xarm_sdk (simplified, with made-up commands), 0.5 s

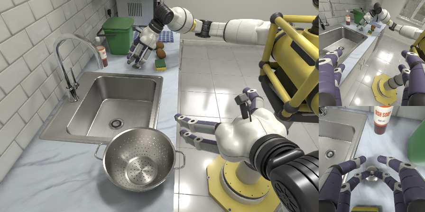R 887 -302 217, 56 12 -82, 22 -98 0, 38, tips 29 -32 234, 29 32 235, -29 20 231, -29 -20 231. L 490 350 413, 21 -88 -43, -91 -34 24, 202, tips 29 117 235, 29 -117 234, -29 -117 234, -29 117 234. Camera 642 794 841, 5 -73 -68, -100 -8 1
right.set_servo_cartesian([886.7, -302.0, 216.7, 179.9, -34.9, 12.7])
right.set_gripper_position(159)
right.move_thumb(29.5, -31.6, 234.4)
right.move_index(29.5, 31.7, 234.5)
right.move_middle(-29.5, 20.1, 230.9)
right.move_ring(-29.5, -19.8, 231.0)
left.set_servo_cartesian([490.5, 350.3, 412.8, 151.1, -60.5, -43.9])
left.set_gripper_position(850)
left.move_thumb(29.5, 116.9, 234.5)
left.move_index(29.5, -116.9, 234.5)
left.move_middle(-29.5, -116.9, 234.5)
left.move_ring(-29.5, 116.9, 234.5)

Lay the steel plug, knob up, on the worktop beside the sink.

right.set_servo_cartesian([886.6, -302.0, 218.2, 179.9, -34.9, 12.7])
right.set_gripper_position(216)
right.move_thumb(29.5, -40.3, 234.4)
right.move_index(29.5, 40.3, 234.5)
right.move_middle(-29.5, 33.3, 232.4)
right.move_ring(-29.5, -33.8, 232.4)
left.set_servo_cartesian([490.4, 350.4, 412.8, 151.1, -60.5, -43.9])
